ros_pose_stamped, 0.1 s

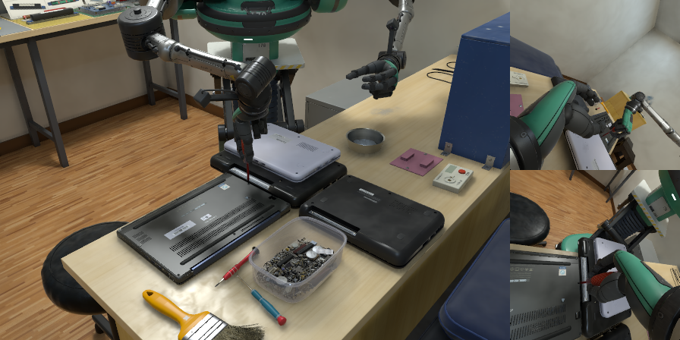R 491 -70 95, 9 8 -99, -99 -13 -10, 9, tips 16 33 124, 24 59 126, 6 57 125, -10 43 56, -22 42 51. L 363 211 207, 37 -93 -2, -93 -36 -3, 42, tips 15 -18 124, 23 -75 126, 6 -75 125, -10 -40 66, -21 -39 60. Base. Camera 1373 -137 584, -85 8 -51, 11 99 -2
right_pose: {position: {x: 0.4908, y: -0.0697, z: 0.0950}, orientation: {x: -0.751, y: 0.657, z: -0.009, w: 0.060}}
right_gripper: {position: 0.0093}
right_thumb: {thumb_x: 0.0157, thumb_y: 0.0333, thumb_z: 0.1241}
right_index: {index_x: 0.0242, index_y: 0.0587, index_z: 0.1256}
right_middle: {middle_x: 0.0062, middle_y: 0.0566, middle_z: 0.1248}
right_ring: {ring_x: -0.0098, ring_y: 0.0435, ring_z: 0.0558}
right_little: {little_x: -0.0216, little_y: 0.0423, little_z: 0.0505}
left_pose: {position: {x: 0.3631, y: 0.2113, z: 0.2067}, orientation: {x: 0.584, y: -0.412, z: 0.584, w: 0.385}}
left_gripper: {position: 0.0418}
left_thumb: {thumb_x: 0.0145, thumb_y: -0.0181, thumb_z: 0.1245}
left_index: {index_x: 0.0232, index_y: -0.0748, index_z: 0.1256}
left_middle: {middle_x: 0.0059, middle_y: -0.0749, middle_z: 0.1254}
left_ring: {ring_x: -0.0102, ring_y: -0.0404, ring_z: 0.0661}
left_little: {little_x: -0.0214, little_y: -0.0388, little_z: 0.0596}
base: {forward: 0.0000, left: 0.0000, turn_left: 0.000}

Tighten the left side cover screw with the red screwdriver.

right_pose: {position: {x: 0.4909, y: -0.0701, z: 0.0948}, orientation: {x: -0.751, y: 0.657, z: -0.009, w: 0.060}}
right_gripper: {position: 0.0006}
right_thumb: {thumb_x: 0.0180, thumb_y: 0.0502, thumb_z: 0.1182}
right_index: {index_x: 0.0221, index_y: 0.0494, index_z: 0.1224}
right_middle: {middle_x: 0.0061, middle_y: 0.0517, middle_z: 0.1227}
right_ring: {ring_x: -0.0099, ring_y: 0.0436, ring_z: 0.0557}
right_little: {little_x: -0.0212, little_y: 0.0424, little_z: 0.0505}
left_pose: {position: {x: 0.3632, y: 0.2113, z: 0.2067}, orientation: {x: 0.584, y: -0.412, z: 0.584, w: 0.385}}
left_gripper: {position: 0.0420}
left_thumb: {thumb_x: 0.0146, thumb_y: -0.0182, thumb_z: 0.1245}
left_index: {index_x: 0.0232, index_y: -0.0749, index_z: 0.1255}
left_middle: {middle_x: 0.0059, middle_y: -0.0750, middle_z: 0.1254}
left_ring: {ring_x: -0.0102, ring_y: -0.0405, ring_z: 0.0656}
left_little: {little_x: -0.0211, little_y: -0.0388, little_z: 0.0596}
